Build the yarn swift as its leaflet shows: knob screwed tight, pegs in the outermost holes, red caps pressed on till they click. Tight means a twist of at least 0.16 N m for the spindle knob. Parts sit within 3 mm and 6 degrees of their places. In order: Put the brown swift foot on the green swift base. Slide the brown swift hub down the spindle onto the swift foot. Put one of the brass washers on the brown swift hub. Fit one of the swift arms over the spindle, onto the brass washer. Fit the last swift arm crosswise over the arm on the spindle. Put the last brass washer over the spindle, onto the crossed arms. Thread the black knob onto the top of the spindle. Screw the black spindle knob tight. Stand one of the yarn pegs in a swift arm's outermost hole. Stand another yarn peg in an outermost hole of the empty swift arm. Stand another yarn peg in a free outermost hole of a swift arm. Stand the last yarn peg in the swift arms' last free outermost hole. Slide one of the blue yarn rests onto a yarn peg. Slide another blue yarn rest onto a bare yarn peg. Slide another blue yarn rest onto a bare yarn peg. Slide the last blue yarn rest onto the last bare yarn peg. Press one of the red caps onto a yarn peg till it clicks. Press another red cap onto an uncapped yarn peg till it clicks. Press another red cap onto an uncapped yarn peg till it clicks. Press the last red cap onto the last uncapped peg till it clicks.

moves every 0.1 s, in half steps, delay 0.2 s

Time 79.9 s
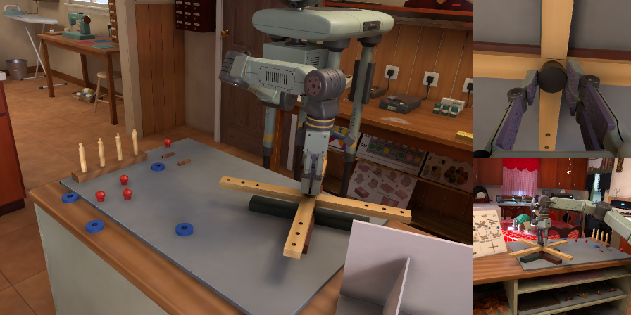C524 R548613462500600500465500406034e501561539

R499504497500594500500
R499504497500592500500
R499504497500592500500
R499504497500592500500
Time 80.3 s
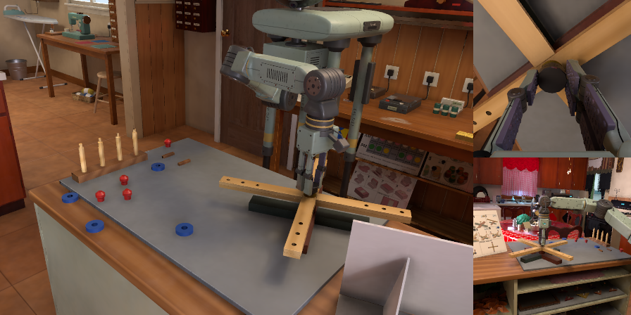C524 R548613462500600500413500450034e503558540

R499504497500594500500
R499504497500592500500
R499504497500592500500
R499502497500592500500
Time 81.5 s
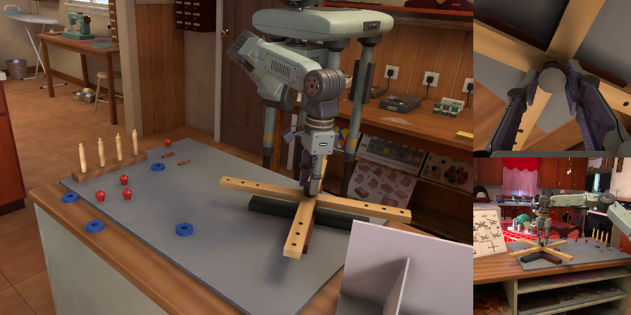C524 R548613462500600500497500600034e508549543

R499502497500540500513
R499502497500516500500
hold
hold
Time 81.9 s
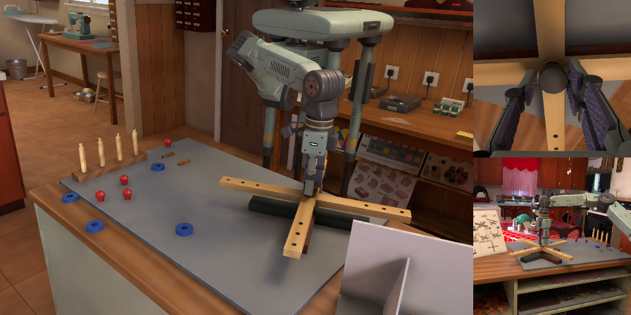C524 R548613462500600500537500593042e508549543

hold
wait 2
R501500503500484500500e483522493
R501502503500466500500e473538487
R500504500500446500500e472554480
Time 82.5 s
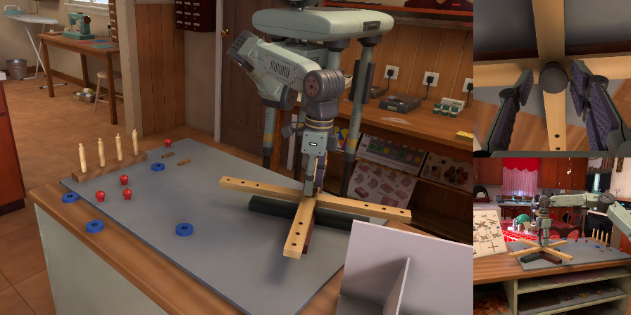C524 R548613462500600500538500592047e508549543

R500502500500428500500e469572476
R500502500500414500500e476566479
R498500499499404502500
R500500500499398502500
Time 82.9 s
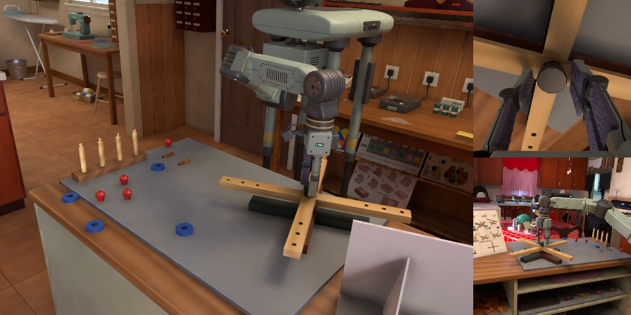C524 R549614463500600500500500600047e501560539

R500500500500398500500
R500502500500396500500
R500500500500396500500
R502500501500400500500
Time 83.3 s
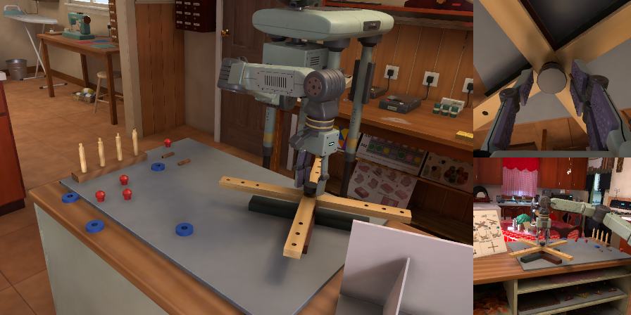C524 R548614462500600500432500574047e500566538

R500500500500398500500
R500500500500398500500
R500500500500398500500
R500500500500400500500
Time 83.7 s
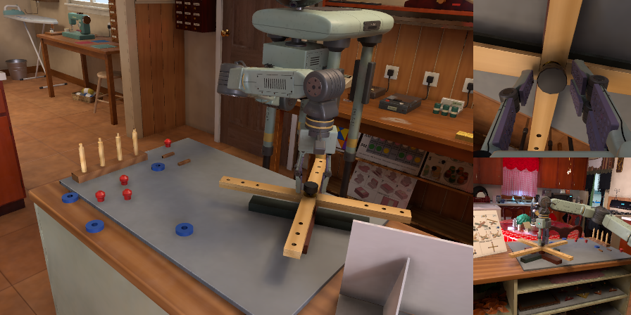C524 R548614462500600500400500505047e499569537

R500500500500398500500
R500502500500398500500
R500502500500398500500
R500500500500398500500
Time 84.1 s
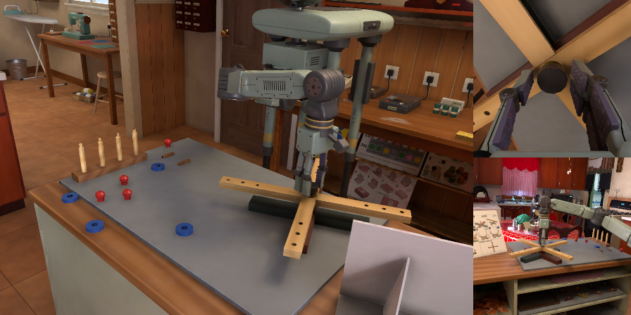C524 R548614462500600500425500433047e499572536

R500500500500396500500
R500500500500398500500
R500500500500400500500
R500500500498398499500
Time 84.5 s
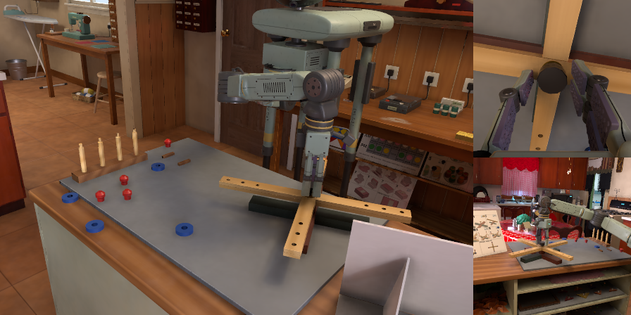C524 R548614462500600500494500400047e499574535

R500500500498398499500e498488504
R500500500499396502500
R500498500499400502500
R500500500500414500500
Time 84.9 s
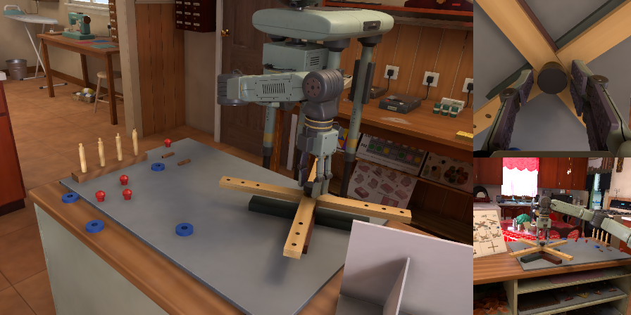C524 R548614462501600500565499424047e499575535

R500500500500434500460
R500500500500464500460
R502500501500498500460
R500500500500532500461
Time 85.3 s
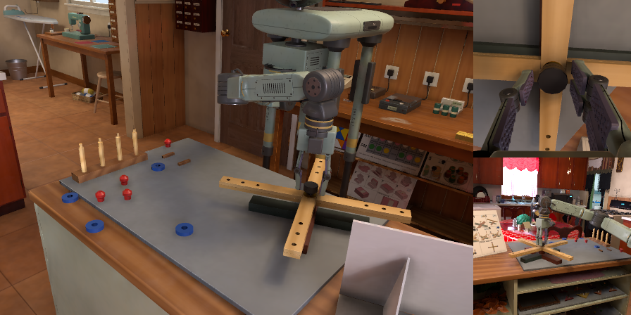C524 R548614462500600500598500479046e499575535

R500500500500558500500
R500500500500580500500
R500500500500596500500
R500500500500600500500
